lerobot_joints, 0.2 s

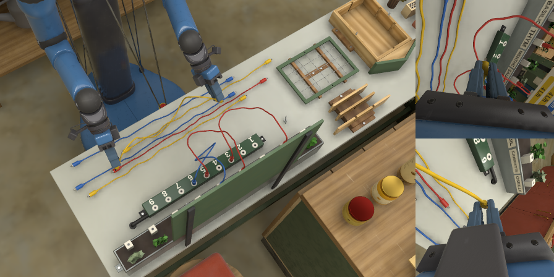R joints 3 -18 129 -2 -69 -80, 462 -246 157, 66 -8 -74, 72 -21 66, 12. L joints -18 -20 127 -19 -70 -57, 438 168 137, 66 10 -75, 72 20 66, 12. Torso joints 756. Base. Camera 997 -348 1620, -28 25 -93, 56 83 6
{"right_j1.pos": 3.3, "right_j2.pos": -17.7, "right_j3.pos": 128.9, "right_j4.pos": -2.3, "right_j5.pos": -69.3, "right_j6.pos": -79.7, "right_grip.pos": 12, "left_j1.pos": -18.2, "left_j2.pos": -20.3, "left_j3.pos": 127.3, "left_j4.pos": -18.6, "left_j5.pos": -69.7, "left_j6.pos": -57.3, "left_grip.pos": 13, "t1.pos": 756.1, "forward.pos": 0.0, "left.pos": 0.0, "turn_left.pos": 0.0}

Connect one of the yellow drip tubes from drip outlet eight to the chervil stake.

{"right_j1.pos": 4.9, "right_j2.pos": -15.3, "right_j3.pos": 128.4, "right_j4.pos": 1.7, "right_j5.pos": -70.9, "right_j6.pos": -78.4, "right_grip.pos": 0, "left_j1.pos": -25.2, "left_j2.pos": -15.9, "left_j3.pos": 125.5, "left_j4.pos": -18.6, "left_j5.pos": -72.1, "left_j6.pos": -46.9, "left_grip.pos": 1, "t1.pos": 756.1, "forward.pos": -0.1, "left.pos": 0.0, "turn_left.pos": 0.0}
